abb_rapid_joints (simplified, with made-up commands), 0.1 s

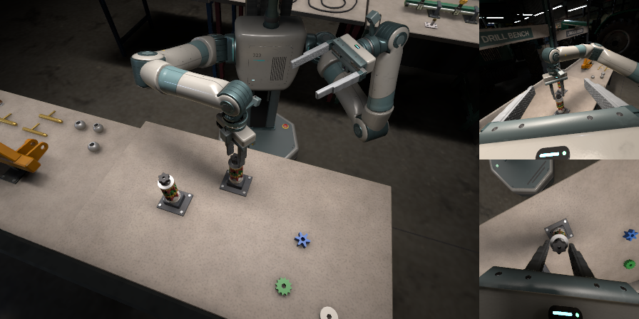R joints 114 29 -94 87 -70 99 -69, 632 -154 183, 0 0 -100, 79 61 0, 49. L joints 76 17 -7 119 -95 96 18, 527 50 420, 34 -90 -26, -93 -36 1, 128. Torso joints 447. Base. Camera 1107 -151 872, -56 1 -83, 2 100 0
T_ROB_R: MoveAbsJ [113.7,29.1,-94.0,86.8,-69.9,98.7,-69.1], v10, fine, tool0;
T_ROB_R: g_MoveTo 48.9;
T_ROB_L: MoveAbsJ [76.5,16.6,-6.9,119.4,-94.6,96.0,18.0], v10, fine, tool0;
T_ROB_L: g_MoveTo 128.0;
Set_torso [446.8];
Set_base [0.0,0.0,0.0];

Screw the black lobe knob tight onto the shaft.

T_ROB_R: MoveAbsJ [111.3,29.1,-90.1,86.8,-72.0,101.1,-102.9], v200, fine, tool0;
Set_base [0.1,0.0,0.0];
